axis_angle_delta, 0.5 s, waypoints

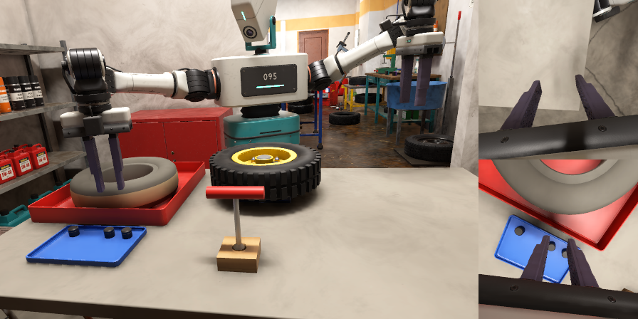R 444 -512 959, 0 1 -100, 11 99 1, 31. L 468 282 1078, 0 0 -100, -97 25 0, 62. Base. Camera 1153 -410 1197, -92 26 -29, 29 96 -6

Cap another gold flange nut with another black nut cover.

right position: 0.2 -9.4 -5.6; rotation: -0.10 -0.03 -0.99 4.1
left position: 0.0 0.0 0.0; rotation: -0.06 0.87 0.48 0.1
base: 0.0 0.0 0.0
